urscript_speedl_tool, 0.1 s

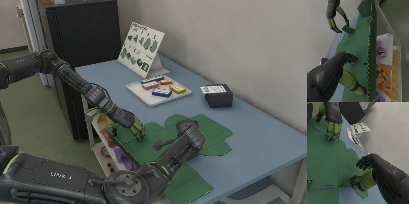R 98 604 792, 19 91 38, -15 -36 92, 53, tips 15 12 125, 21 80 125, 4 80 125, -12 81 122, -27 83 109. L -130 662 918, 10 97 22, -94 2 34, 96, tips 16 12 122, 21 -102 125, 4 -107 125, -13 -107 122, -28 -104 102. Base. Camera 1437, -2 48 88, 100 3 0

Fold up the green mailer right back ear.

speedl(in_tool([-0.017, -0.041, -0.005, 0.00, 0.00, 0.00]), a=5) # right
rq_move(117) # right
set_thumb([0.000, 0.000, 0.000]) # right
set_index([0.000, 0.000, 0.000]) # right
set_middle([0.000, 0.000, 0.000]) # right
set_ring([0.000, 0.000, 0.000]) # right
set_little([0.000, 0.000, 0.000]) # right
speedl(in_tool([0.000, 0.000, 0.000, 0.00, 0.00, 0.00]), a=5) # left
rq_move(24) # left
set_thumb([0.000, 0.000, 0.000]) # left
set_index([0.000, 0.000, 0.000]) # left
set_middle([0.000, 0.000, 0.000]) # left
set_ring([0.000, 0.000, 0.000]) # left
set_little([0.000, 0.000, 0.000]) # left
set_base([0.000, 0.000, 0.00])
